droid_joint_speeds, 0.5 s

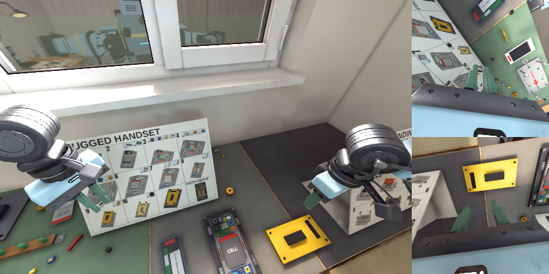R joints 110 75 -86 133 -92 90 39, 364 -320 135, 0 0 -100, -33 94 0, 47. L joints 127 64 -95 131 104 -86 -57, 363 242 187, -8 -12 -99, -83 55 0, 13. Torso joints 420. Base. Head -3 41. Camera 190 -4 536, 75 -4 -66, -5 -100 0

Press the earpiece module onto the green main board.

[0.00, 0.01, 0.00, 0.01, 0.00, 0.00, 0.00, 0.57, -0.04, -0.95, 0.04, -0.30, 0.05, 0.13, 0.07, 1.00, 0.000, 0.000, 0.000, 0.000, 0.00, 0.00]
